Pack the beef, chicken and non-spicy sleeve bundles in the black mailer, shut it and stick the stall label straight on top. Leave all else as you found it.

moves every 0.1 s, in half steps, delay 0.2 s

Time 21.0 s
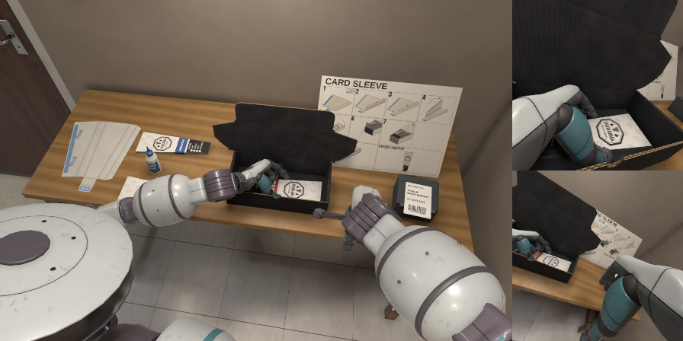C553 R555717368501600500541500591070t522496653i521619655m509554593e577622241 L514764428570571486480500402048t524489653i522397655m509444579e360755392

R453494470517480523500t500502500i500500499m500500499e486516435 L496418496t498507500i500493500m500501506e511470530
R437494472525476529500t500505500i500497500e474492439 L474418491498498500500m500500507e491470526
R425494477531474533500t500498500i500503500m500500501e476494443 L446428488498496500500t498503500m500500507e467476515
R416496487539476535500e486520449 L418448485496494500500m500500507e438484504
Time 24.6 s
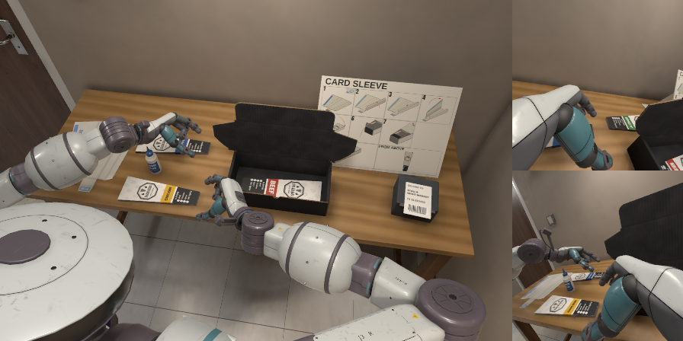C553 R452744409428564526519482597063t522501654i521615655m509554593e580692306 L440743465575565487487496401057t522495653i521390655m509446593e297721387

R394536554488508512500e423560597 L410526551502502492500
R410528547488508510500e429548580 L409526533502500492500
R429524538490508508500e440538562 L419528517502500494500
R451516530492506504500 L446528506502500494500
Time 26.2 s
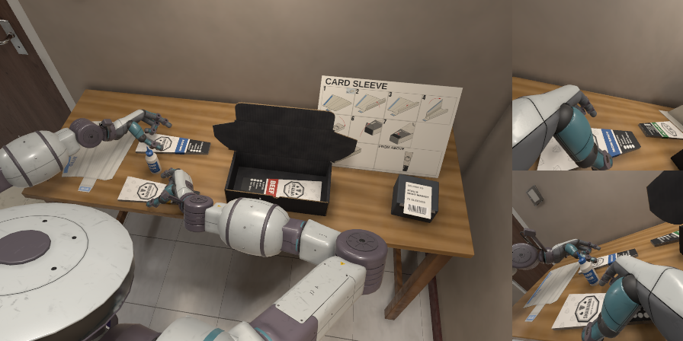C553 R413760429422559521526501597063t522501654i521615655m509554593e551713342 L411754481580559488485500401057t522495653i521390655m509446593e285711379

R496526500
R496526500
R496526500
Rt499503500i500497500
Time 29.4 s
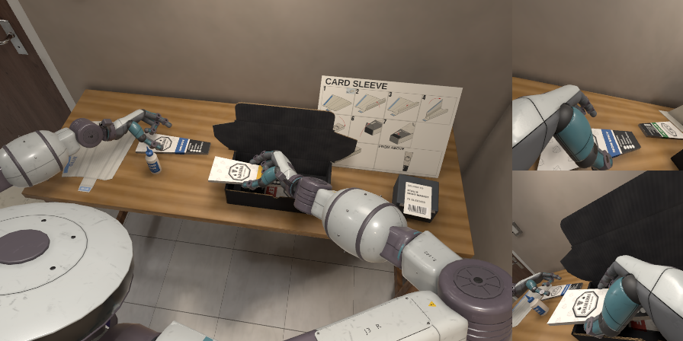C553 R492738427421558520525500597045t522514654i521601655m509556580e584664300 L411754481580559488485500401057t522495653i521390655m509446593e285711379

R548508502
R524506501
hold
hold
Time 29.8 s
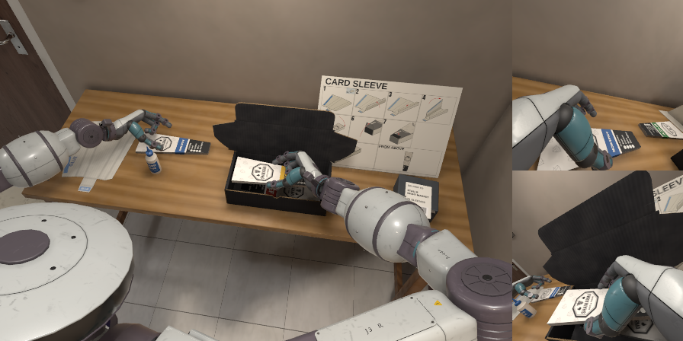C553 R508740427421558520525500597045t522514654i521601655m509556580e584656298 L411754481580559488485500401057t522495653i521390655m509446593e285711379

hold
R500514512
R499530522
R497548522498500496500
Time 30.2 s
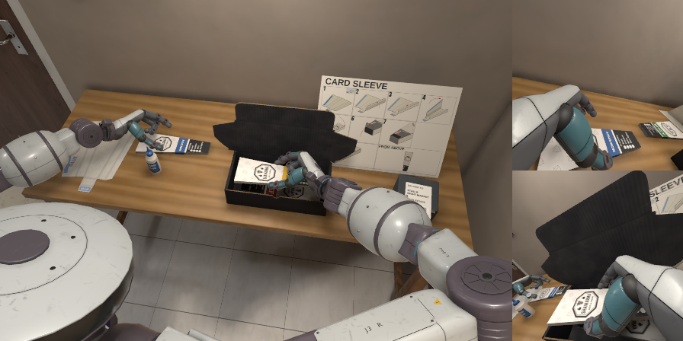C553 R509740427421559520525500597045t522514654i521601655m509556580e584656298 L411754481580559488485500401057t522495653i521390655m509446593e285711379

R497556516498500492500
R498556506498500490500
R500550500498500492500
R500538500500500494500
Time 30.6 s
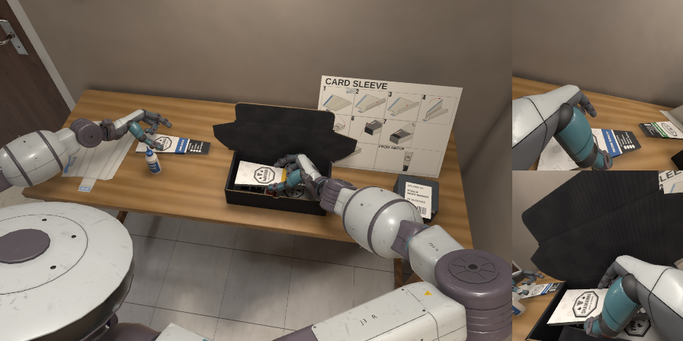C553 R508751431424562519525501597045t522514654i521601655m509556580e583661304 L411755481580559488485500401057t522495653i521390655m509446593e285711379

R500534500
R500530498
R500526498
R500518500t500519498m500500499
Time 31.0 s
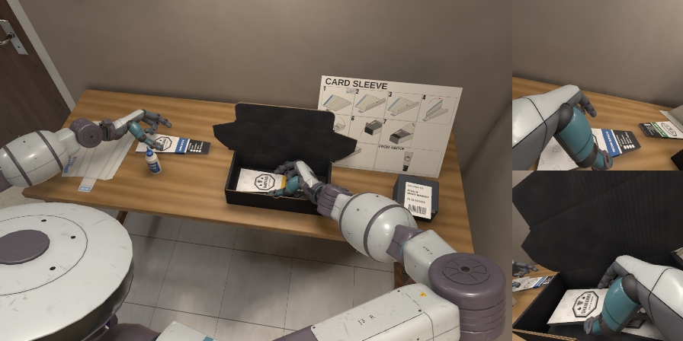C553 R508759431426564519524500597045t522514654i521601655m509556580e582667305 L411754481580559488485500401057t522495653i521390655m509446593e285711379

R498514500
hold
hold
R498510500t500514499i501487499 Lt500503500i500497500
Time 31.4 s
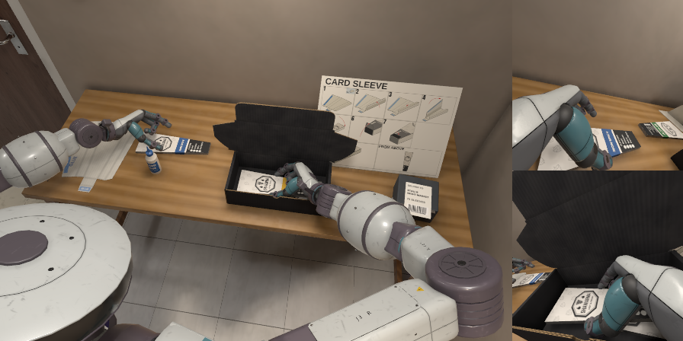C553 R509761431428567517524501597045t522514654i521601655m509556579e582666307 L411754481580559488485500401057t522495653i521390655m509446593e285711379

Rt500505500i500496500 Lt500504500i500495500
R498512502t500499500i500501500 Lt500504500
R498508502
R496490502t500499500
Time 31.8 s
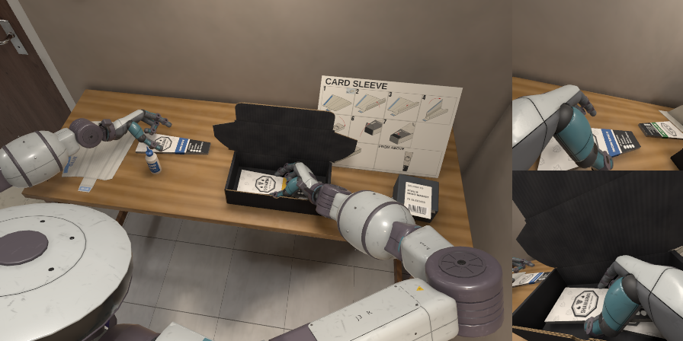C553 R509761431428568517524501597046t522513654i521602655m509556579e582665308 L411754481580559488485500401061t521498653i521386655m509446593e285711379

R496466500i500501500
R498436496508500510500t500498500i500503500
R500418488510500508500t500494500i500506500m500499505
R499408468520496511500t500494500i500507500m500500507
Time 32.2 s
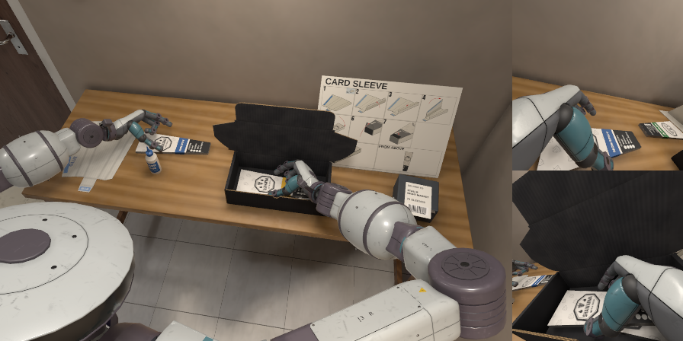C553 R508756431427565518525500597048t522511654i521603655m509556579e582665306 L411755481580559487485500401063t521499653i521385655m509446593e285711379

R500408450530494513500m500500507
R506424446532496513500m500500508
R508440454530498513500m500500506
R505450462526500511500m500499506
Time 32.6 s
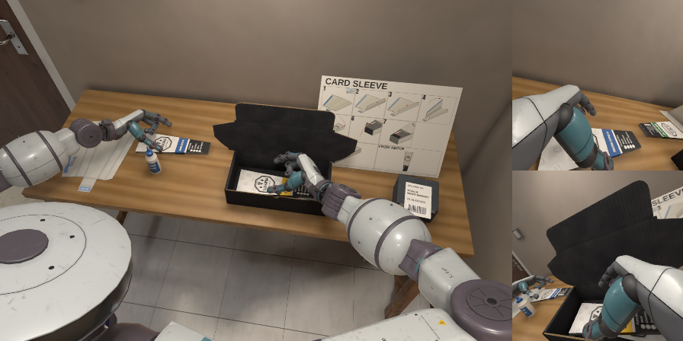C553 R508738424422557526523488597057t522506654i521610655m509555586e586665292 L411754481580559487485500401063t521499653i521385655m509446593e285711379

R503452466526502509500
R503462472522504507500
R507476476518506505500
R509482482516506505500
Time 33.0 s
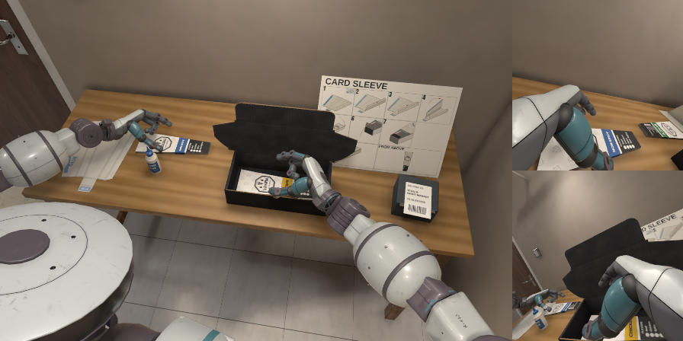C553 R509727417419546535524472593057t522505654i521611655m509554593e588679273 L411754481580559488485500401063t521499653i521385655m509446593e285711379

R509484484516506503500e489562456
R508482486514506502500e487562458
R509484484514508502500e485558459
R507482484514508502500e483556461
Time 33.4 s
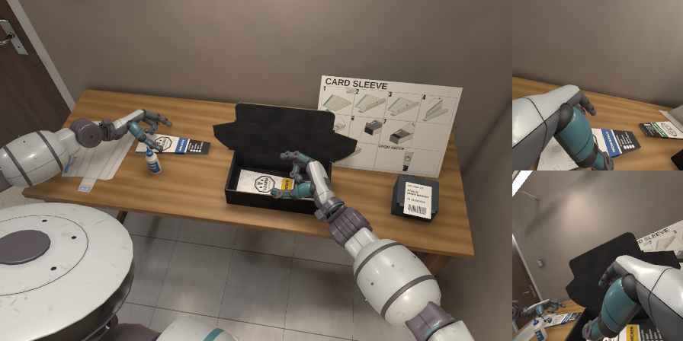C553 R511722413420541544529462588057t522505654i521611655m509554593e587691263 L411755481580559488485500401063t521499653i521385655m509446593e285711379

R507484484514508502500e481556463
R508488490512508502500e477562467
R514492494510512502500e473568469
R516498497506514500500e471570471
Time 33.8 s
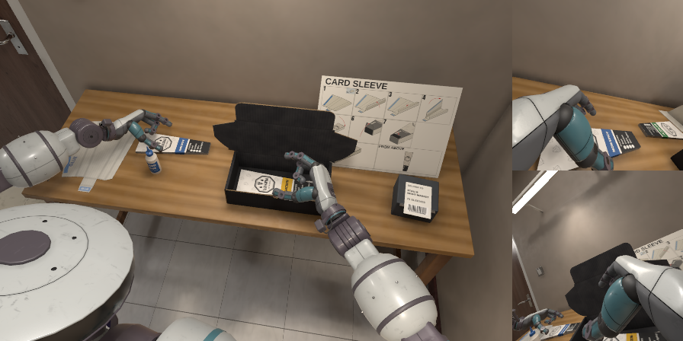C553 R513718410422535551534455582057t522505654i521611655m509554593e584702254 L411754481580559488485500401063t521499653i521385655m509446593e285711379

R516498497506514500500e467574473
R520496495506514500500e459582471
R528496495506518500500e447594470
R534496495504522500500e437602472
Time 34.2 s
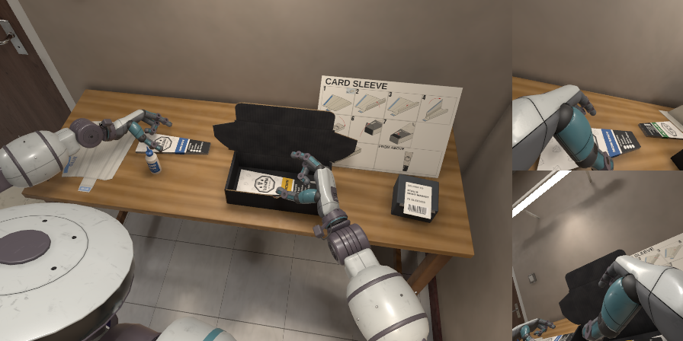C553 R516718409427532560541451577057t522505654i521611655m509554593e579715248 L411754481580559488485500401063t521499653i521385655m509446593e285711379

R548494502500530504500e427612479
R574496511488540510500
R595492519475546517500
R607484526465542525500
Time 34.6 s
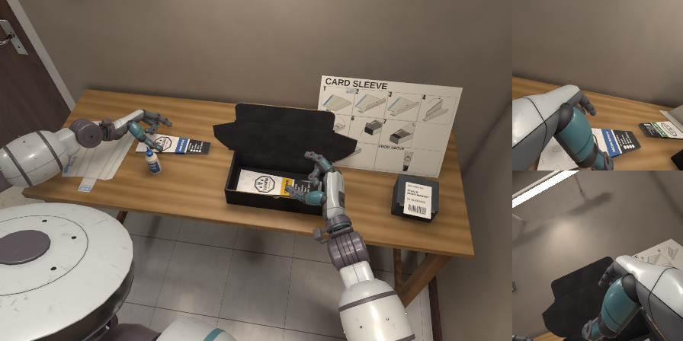C553 R526717409438531572555452568057t522505654i521611655m509554593e567734242 L411754481580559488485500401063t521499653i521385655m509446593e285711379

R609474532459532529500
R611462538455520532500e560442574
R611456542453508530500e557442592
R605458546459490525500e536460611
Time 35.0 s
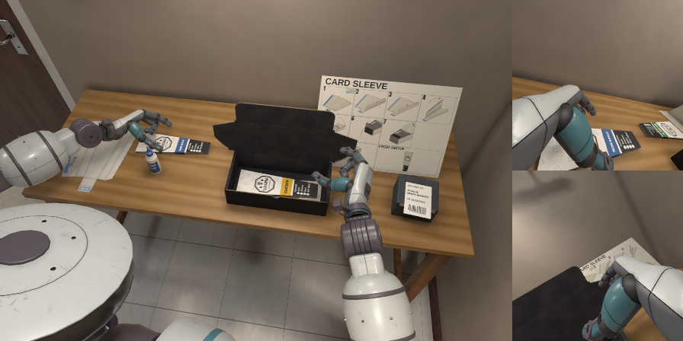C553 R548714415451541577578481560057t522505654i521611655m509554593e560745249 L411754481580559488485500401063t521499653i521385655m509446593e285711379

R592464549467474519500e520474625
R576484555480460509500e514472619
R558502556494452502500e506472608
R540520551506452498500
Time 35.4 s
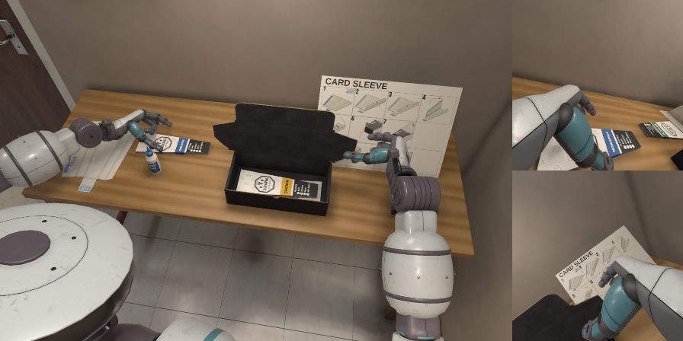C553 R567706424435550557571511570057t522505654i521611655m509554593e569736271 L411754481580559488485500401063t521499653i521385655m509446593e285711379

R524530545512458498500
R515534539514466496500
R509530530514472496500
R505524522510480498500
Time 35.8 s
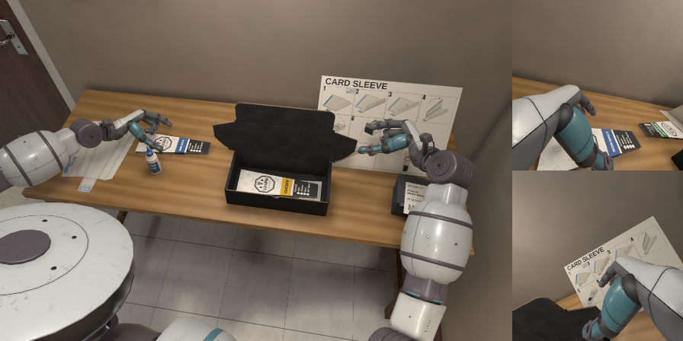C553 R574710433419548534543508590057t522505654i521611655m509554593e568732292 L411755481580559488485500401063t521499653i521385655m509446593e285711379

R504516514506488498500
hold
R500500500502500500500
R500500500
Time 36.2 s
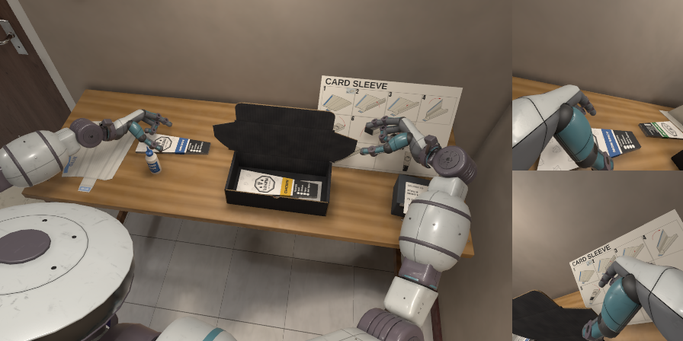C553 R574714437416547526530501595057t522505654i521611655m509554593e565732302 L411754481580559488485500401063t521499653i521385655m509446593e285711379

R500500500500500500500
L502504500
R500500500 L506518498
L510534494
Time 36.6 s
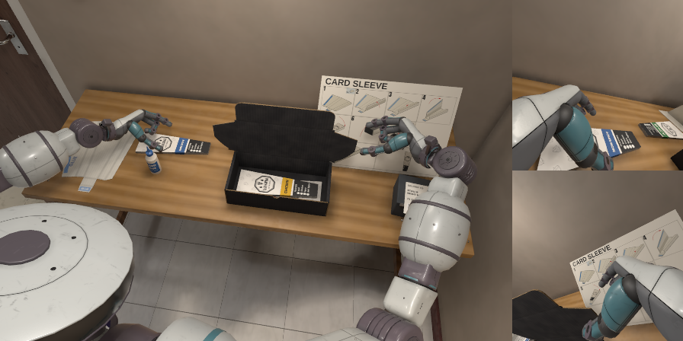C553 R574714437416547527530500595057t522505654i521611655m509554593e564732302 L411754481580559488485500401063t521499653i521385655m509446593e285711379

L512540494
L512536496
L508532498
L504530500500498500500
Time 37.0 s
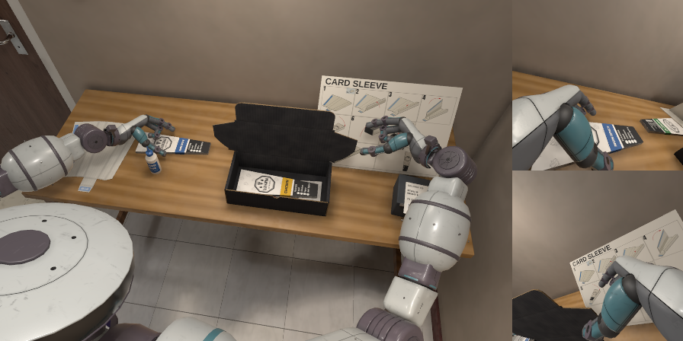C553 R574714437416547527530500595057t522505654i521611655m509554593e564732302 L413761480580559487485500401063t522499653i521385655m509446593e286714379

L502528500
L502526498
L502526498t498495500i499502500
Lt498490501i500507501m500500496
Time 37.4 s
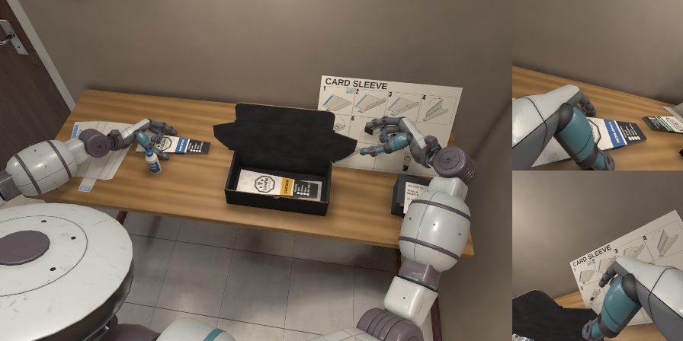C553 R574714437416547527530500595057t522505654i521611655m509554593e564732302 L414765480580559489485501401064t524500653i522385655m508446593e288717379

Lt497485501i500512501
Lt496487501i499511501
Lt496493500i499507500m501500496
Rt500501500i500499500 Lt495494500i499507500
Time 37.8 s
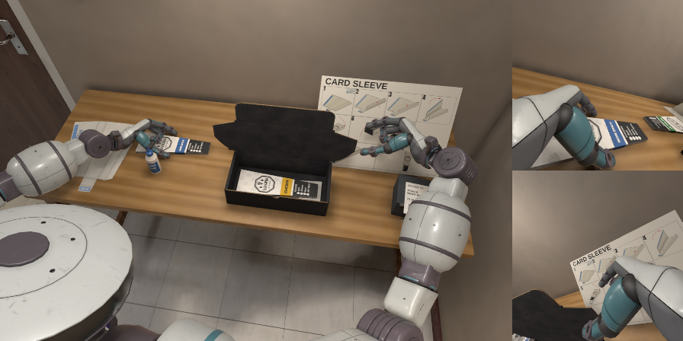C553 R574714437416547527530500595057t522505654i521611655m509554593e564732302 L414765480580559489485502401056t527493654i523389656m508445590e288718379

Rt500504500i500496500 Lt495488499i499513500m501500496
Rt500508500i500492500 Lt495486499i499514500m500500496
Rt500510500i500490500 Lt495485499i499514499m500500496
Rt499510500i500489500 Lt496485498i499513498m500500496
Rt499499500i500499500 Lt496484498i499514498m500500496
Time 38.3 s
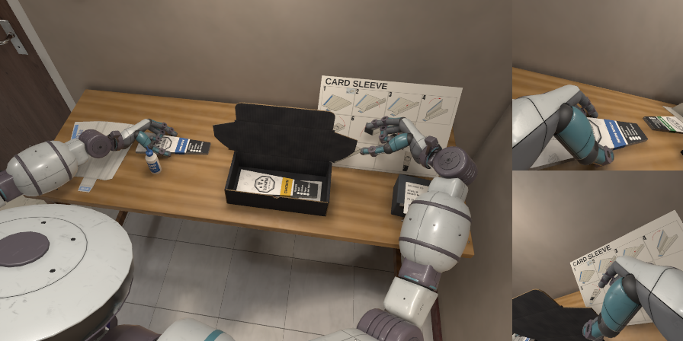C553 R574714437416547527530500595052t522509654i521607655m509554593e564732302 L414765480580559489485502401047t527488654i524396656m509445586e288718379

Rt500504499i501495499m500500498 Lt496482498i499516498
Rt500499500i500498500m499500500 Lt496481498i499517498m501500497
Rt500504500i500496500
Rt500501500m500500501
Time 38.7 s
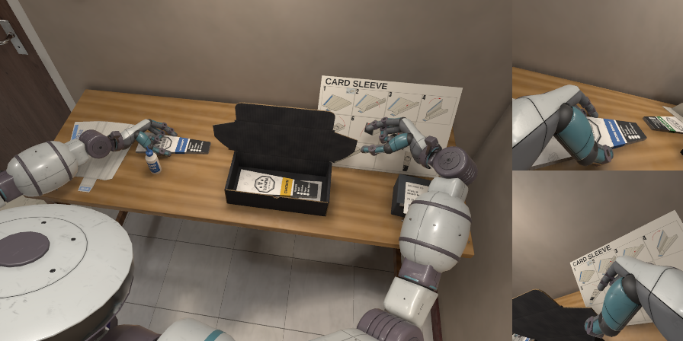C553 R574714437416547527530500595040t521516653i522598654m509554592e564732302 L414765480580559489485502401044t527486654i524398655m508444581e288718379

Rt501509499i501492499m500500498
Rt500501500i500499500m500501500
Rt500502500i500499500 L500522496
Ri499504500m500500502 L500516496
Rm500500501 L500506498
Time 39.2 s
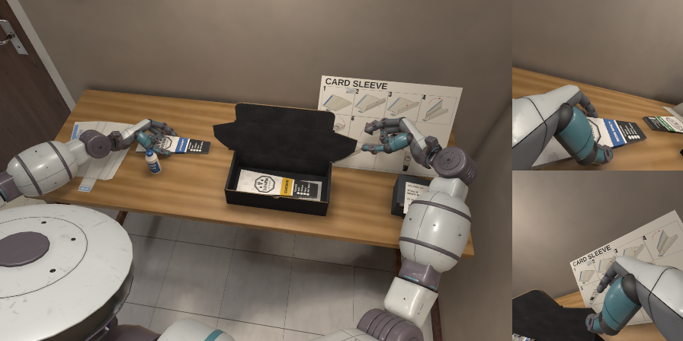C553 R574714437416547527530500595031t522522653i522592654m508554591e564732302 L414765480580559489485502401044t527486654i524398655m509444580e288718379

L500486502496502502500t497481498i500518498m500500498
L498460504
Rt500499500 L496424506498504500500e490466510
L496400504498506500500e486454512
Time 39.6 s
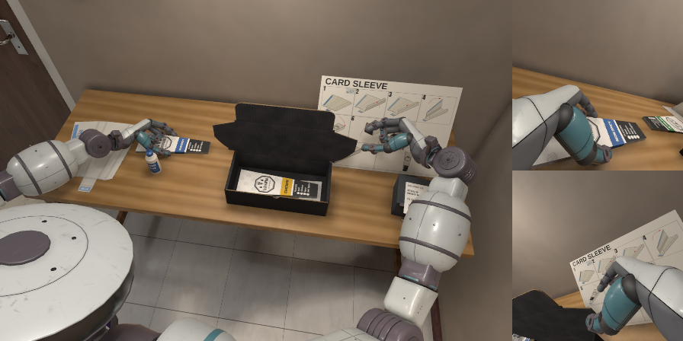C553 R574714437416547527530500595034t521521653i521596654m508554593e565732302 L414765480580559488485501401043t524485653i522398655m509444579e288717379

L496388500500506500500e486452512
L498388494500506500500e486454508
L500390488500506500500t502481498e486456506
L505388480500508500500e486458504
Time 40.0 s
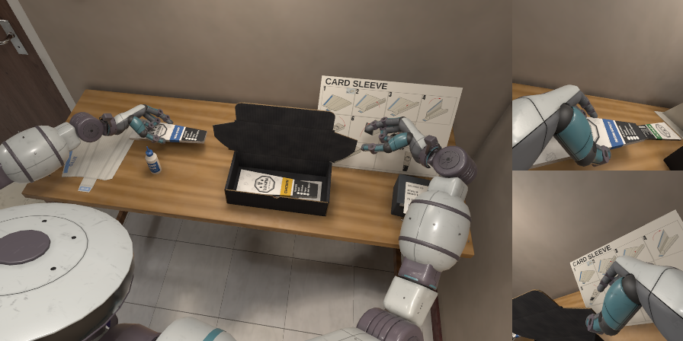C553 R574714437416547527530500595035t521520653i521596654m508554593e565732302 L414746481579559485482500402043t522485653i522398655m509444578e285709381

L513394466
L521400457498506498500
L532412443
L542424433500504500500
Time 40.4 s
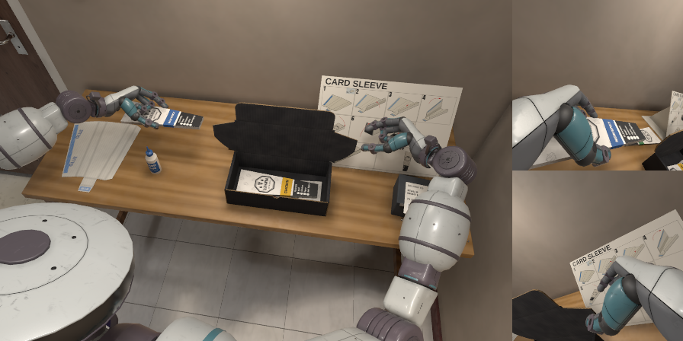C553 R574714437416547527530500595035t521520653i521596654m508554593e564732302 L415723476578559482478500403043t523485653i522398655m509444578e282700382

L553446424
L563466418
L573486416
L577500421500500498500
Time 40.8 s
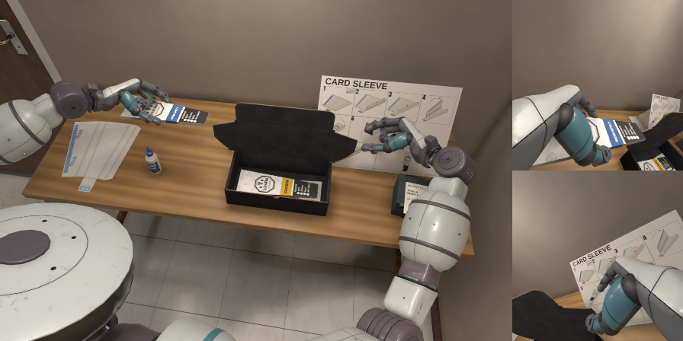C553 R574714437416547527530500595035t521520653i521596654m508554593e564732302 L423708463578559480475500403043t523485653i522398655m509444578e281695382

L581514427500498498500t503481498e537546523
L584526431e549556528
L588532435500498500500e563568532
L590538441498498500500e573578530
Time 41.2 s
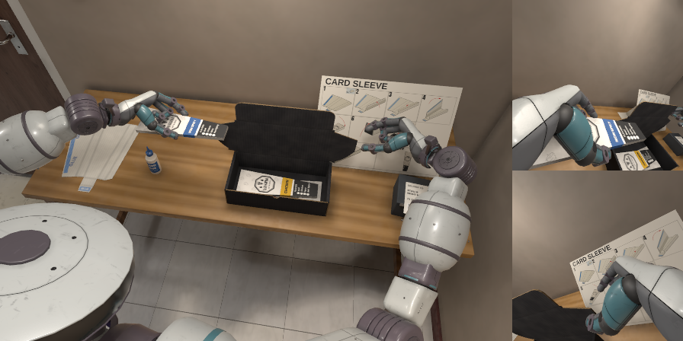C553 R574714437416547526530500595035t521520653i521596654m508554593e565732302 L439707446578559481476500403043t523485653i522398655m509444578e286702386

L592542447500498500500e583584529
L594544455500496500500e591584525
L595548461e597584519
L595548467500498500500e600580513
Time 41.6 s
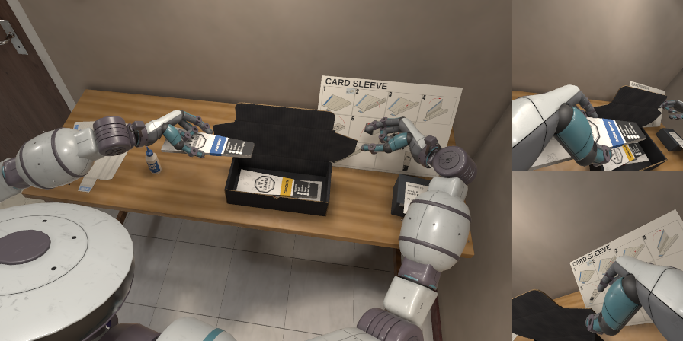C553 R574714437416547527530500595035t521520653i521596654m508554593e565732302 L457714434579559482477500403043t525485654i522398655m509444578e301717392

L597552473500498500500e602576509
L599550481500496500500e604568508
L600552487e604562504
L598550493500496500500e600554499
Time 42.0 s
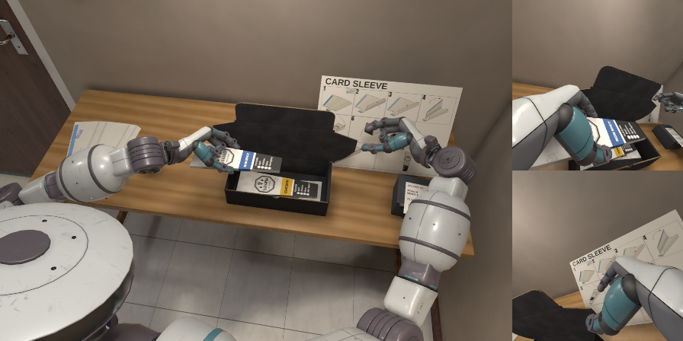C553 R574714437416547526530500595035t521520653i521596654m508554593e565732302 L477724428579559483479500402043t525485654i522398655m509444578e321734396

L592550499e592546495
L582544503e582536493
L562534502502498500500e560526494
L540522503
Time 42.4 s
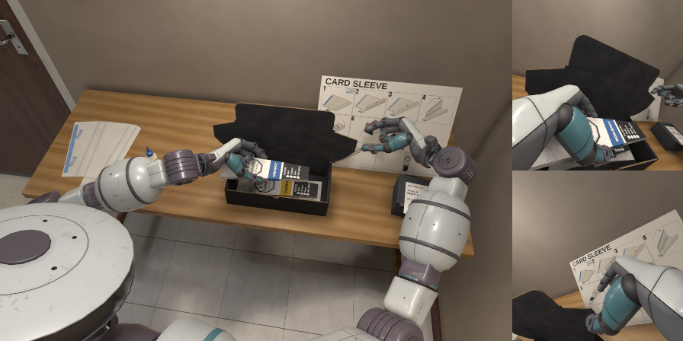C553 R574714437416547526530500595035t521520653i521596654m508554593e565732302 L498735426579559484481499402043t525485654i522398655m509444578e342745396

L518512503
hold
hold
hold
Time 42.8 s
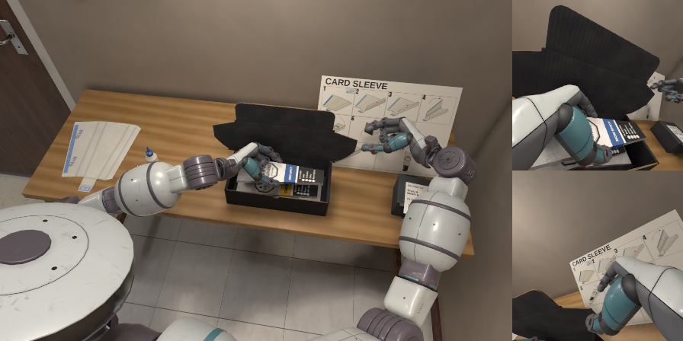C553 R574714437416547527530500595035t521520653i521596654m508554593e565732302 L508740427579559485482500402043t525485654i522398655m509444578e352749396

L502520506500504500500
L504540508500510502500
L504558508500508506500
L502558502502504508500e496502498
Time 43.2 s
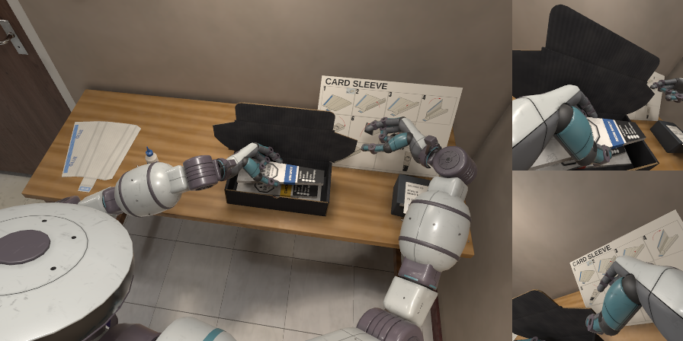C553 R574714437416547527530500595035t521520653i521596654m508554593e564732302 L508741427579559485481500402043t525485654i522398655m509444578e351749395

L502554498
L500542500502500504500
L500536500500500502500
L500530500
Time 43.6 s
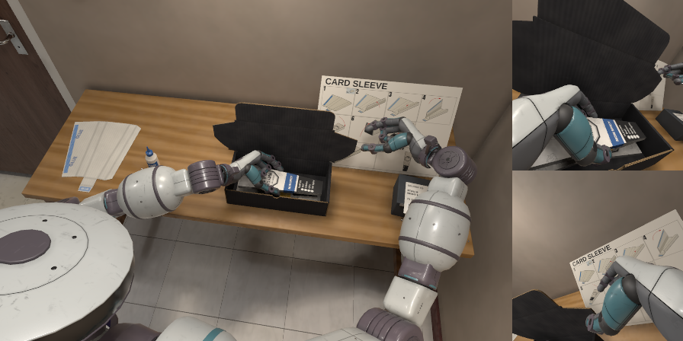C553 R574714437416547527530500595035t521520653i521596654m508554593e565732302 L508753428576562482477500403043t525485654i522398655m509444578e350750394

L500520498
hold
hold
hold
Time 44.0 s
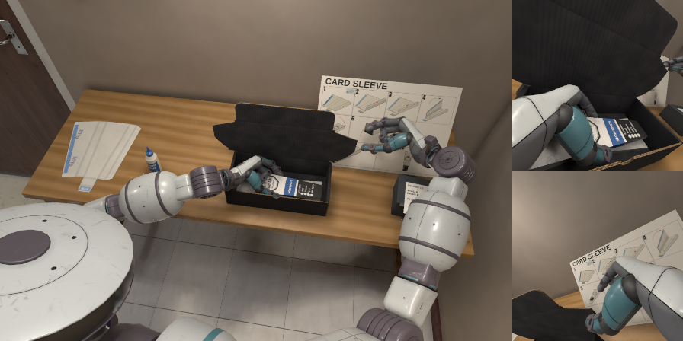C553 R574714437416547527530500595035t521520653i521596654m508554593e565732302 L508759428576563482477500403043t525485654i522398655m509444578e350752392

L500506500t500485498i500513499
L500508500t500495500i500504500
Lt500501500i500499500
L500504500
L500484500t500501500
L500458500i500499500e502486514
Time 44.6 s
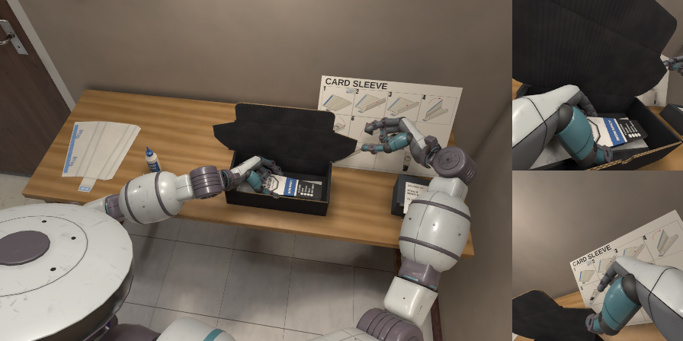C553 R574714437416547527530500595035t521520653i521596654m508554593e565732302 L508759428575563482477500403046t526486654i522396655m509444578e350752392

L496434496494494498500t500502500i500498500e507482518
L488426490488486500500t499507500i500494500m500501504e514486514
L479436479476476501500t498508500i500494500m500502508e520500503
L469444473468468501500t497506500m500501510e524510497
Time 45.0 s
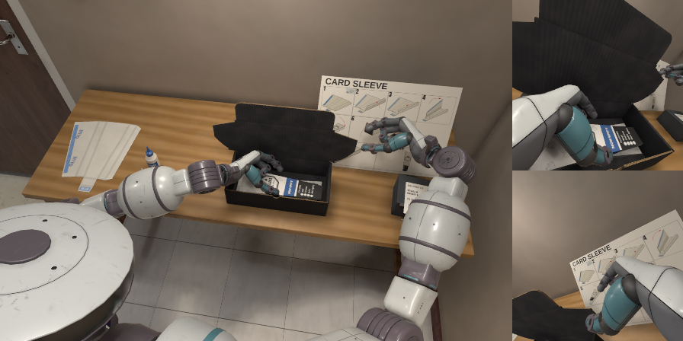C553 R574714437416547527530500595035t521520653i521596654m508554593e565732302 L508750427576562483480497402048t525488654i522395655m509444578e351750395

L451440470466462503500m500501509e524510497
L435426472468460507500i499500500m500500506e524498507
L419414483476464509500t499500500m500500504e513478522
L408410497484472511500e499462534
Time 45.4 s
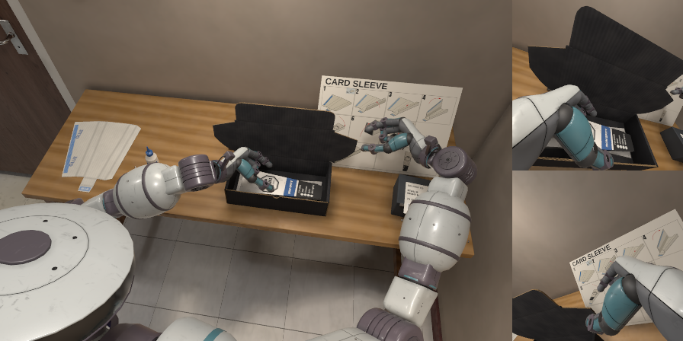C553 R574714437416547526530500595035t521520653i521596654m508554593e565732302 L500737422579559488503476403057t522495654i522389655m509446590e354751394

L403410515494484514500e479448541
L403410529500494514500e463438541
L404416545504504512500e441436536
L406424559508510508500e421438525
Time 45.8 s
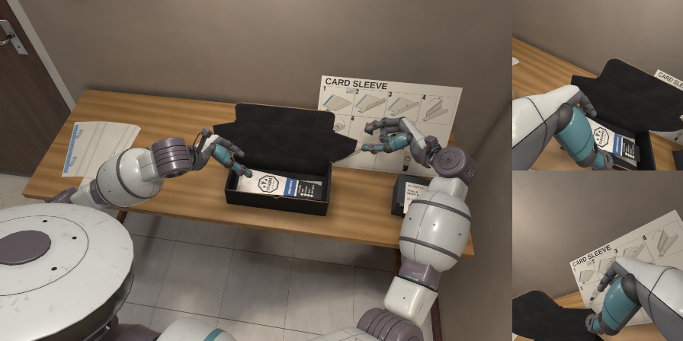C553 R574714437416547527530500595035t521520653i521596654m508554593e565732302 L481719422577564496522468408057t522495654i521390655m509446592e354745400

L409438575510516500500e398450503
L417454587514522490500e383468478
L435490596521524479500
L453524594527522471500
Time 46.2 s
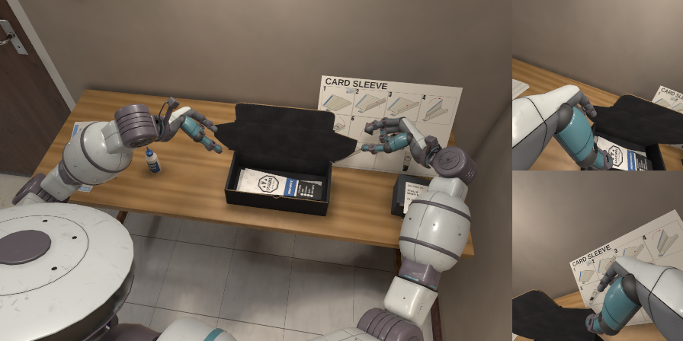C553 R574714437416547527530500595035t521520653i521596654m508554593e564732302 L462704435574567494515474405057t522495654i521390655m509446592e338733404

L475548577529516469500
L490552556527510473500
L501546536521504481500
L503534522514502486500
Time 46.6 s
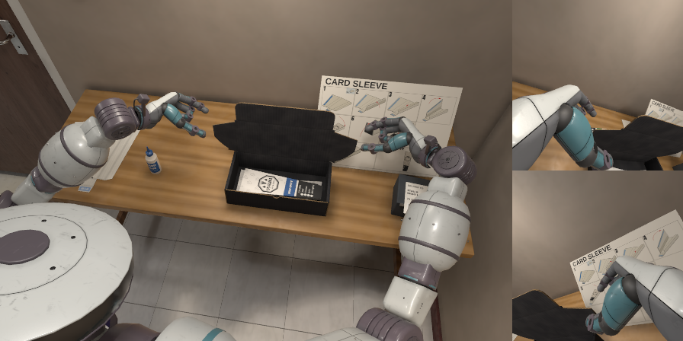C553 R574714437416547527530500595035t521520653i521596654m508554593e565732302 L454708452584554493497491400057t522495654i521390655m509446592e318736392

L502520510508500492500
hold
hold
hold
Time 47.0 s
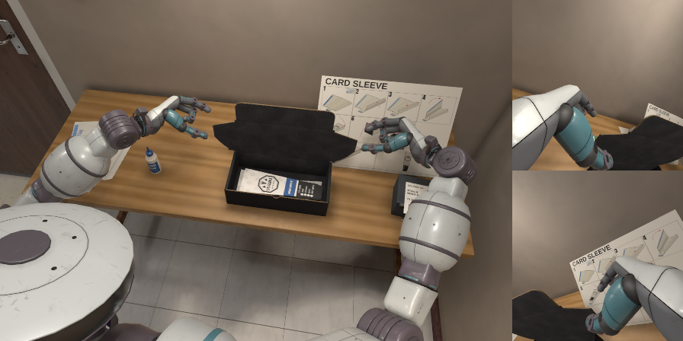C553 R574714437416547527530500595035t521520653i521596654m508554593e565732302 L454714456588548496495500400057t522495654i521390655m509446592e315742384

hold
hold
R486506502t500504500i500497500 L514506498t499498500i500503500
R472514503t500505500i500496500 L528514499t499497500i500505500
R464520505t500505500i500496500 L536518497
